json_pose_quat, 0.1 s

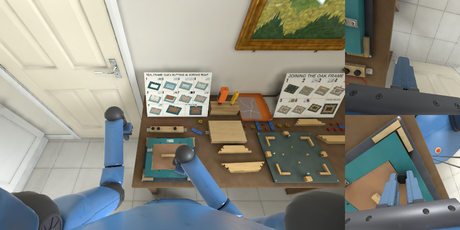R 317 -48 51, 0 0 -100, -94 34 0, 19. L 480 256 97, 0 0 -100, 0 100 0, 0. Base. Head 0 55. Camera 102 0 856, 57 0 -82, 0 -100 0
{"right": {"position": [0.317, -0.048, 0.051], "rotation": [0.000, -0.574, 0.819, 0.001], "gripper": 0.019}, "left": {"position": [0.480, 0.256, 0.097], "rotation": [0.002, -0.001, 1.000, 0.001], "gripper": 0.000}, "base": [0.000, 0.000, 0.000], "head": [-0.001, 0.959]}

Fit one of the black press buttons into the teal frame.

{"right": {"position": [0.318, -0.048, 0.044], "rotation": [0.002, -0.574, 0.819, 0.001], "gripper": 0.000}, "left": {"position": [0.481, 0.256, 0.097]}, "head": [-0.004, 0.960]}
